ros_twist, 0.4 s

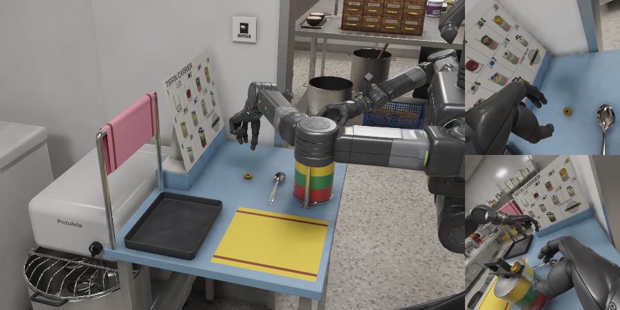R 367 -187 997, 12 93 -35, 99 -13 -1, 40, tips 15 20 124, 24 75 125, 6 74 125, -10 41 66, -21 39 59. L 600 -57 968, -1 0 -100, -72 70 1, 40, tips 15 -19 124, 23 -74 125, 6 -75 126, -10 -41 66, -22 -39 60. Base. Camera 234 1314 1642, 26 -85 -45, -96 -29 0

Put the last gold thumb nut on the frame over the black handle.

right_twist: {linear: {x: -0.002, y: 0.002, z: 0.001}, angular: {x: 0.00, y: 0.00, z: 0.00}}
right_gripper: {position: 0.040}
right_thumb: {thumb_x: 0.000, thumb_y: 0.000, thumb_z: 0.000}
right_index: {index_x: 0.000, index_y: 0.000, index_z: 0.000}
right_middle: {middle_x: 0.000, middle_y: 0.000, middle_z: 0.000}
right_ring: {ring_x: 0.000, ring_y: 0.000, ring_z: 0.000}
right_little: {little_x: 0.000, little_y: 0.000, little_z: 0.000}
left_twist: {linear: {x: 0.002, y: -0.008, z: -0.002}, angular: {x: 0.01, y: 0.00, z: -0.01}}
left_gripper: {position: 0.040}
left_thumb: {thumb_x: 0.000, thumb_y: 0.000, thumb_z: 0.000}
left_index: {index_x: 0.000, index_y: 0.000, index_z: 0.000}
left_middle: {middle_x: 0.000, middle_y: 0.000, middle_z: 0.000}
left_ring: {ring_x: 0.000, ring_y: 0.000, ring_z: 0.000}
left_little: {little_x: 0.000, little_y: 0.000, little_z: 0.000}
cmd_vel: {linear: {x: 0.000, y: 0.000}, angular: {z: 0.000}}
